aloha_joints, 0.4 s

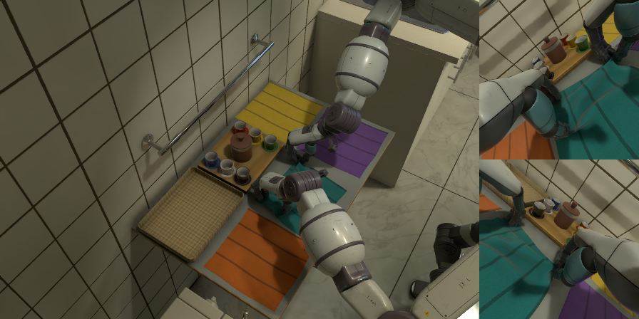R joints 127 26 -128 112 -137 60 -70, 695 -18 28, -1 1 -100, 100 -3 -1, 0, tips 22 48 152, 30 69 154, 6 69 154. L joints 66 47 -50 109 44 -65 26, 725 177 21, 0 0 -100, -91 40 0, 66, tips 22 -15 153, 30 -99 154, 6 -104 154. Torso joints 444. Base. Camera 507 987 1278, 24 -58 -78, -94 -35 -2
[1.155, 0.828, -0.868, 1.900, 0.771, -1.127, 0.451, 0.56, 0.022, -0.015, 0.153, 0.030, -0.099, 0.154, 0.006, -0.104, 0.154, 2.217, 0.453, -2.236, 1.960, -2.393, 1.054, -1.226, 0.00, 0.022, 0.048, 0.152, 0.030, 0.069, 0.154, 0.006, 0.069, 0.154, 0.444, 0.000, 0.000, 0.000]

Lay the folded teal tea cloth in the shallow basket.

[1.162, 0.835, -0.861, 1.916, 0.783, -1.143, 0.453, 0.51, 0.021, -0.017, 0.153, 0.030, -0.100, 0.154, 0.006, -0.100, 0.154, 2.240, 0.457, -2.224, 1.980, -2.366, 1.068, -1.235, 0.12, 0.021, 0.041, 0.153, 0.030, 0.075, 0.154, 0.006, 0.075, 0.154, 0.444, 0.000, 0.000, 0.000]
